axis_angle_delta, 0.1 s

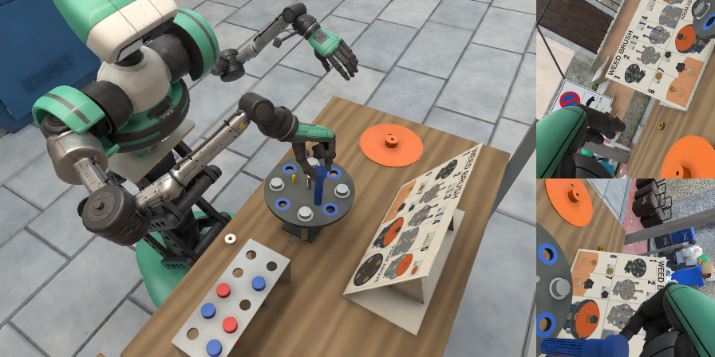R 577 1 319, 44 -19 -88, 38 93 -1, 15, tips 15 25 124, 15 65 126, 7 45 62, -10 43 56, -22 42 51. L 419 450 253, 47 17 -87, -80 51 -33, 96, tips 15 12 123, 21 -106 124, 4 -106 125, -13 -107 122, -28 -104 102. Base. Camera 805 -538 966, -37 54 -76, 86 51 -5

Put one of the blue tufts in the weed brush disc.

right position: 1.7 3.1 -0.2; rotation: 0.21 -0.21 0.95 2.0; gripper: 0.0; thumb: 0.1 1.5 -0.4; index: 0.2 -1.5 -0.4; middle: 0.0 0.0 0.0; ring: 0.0 0.0 0.0; little: 0.0 0.0 0.0
left position: 0.0 0.0 0.0
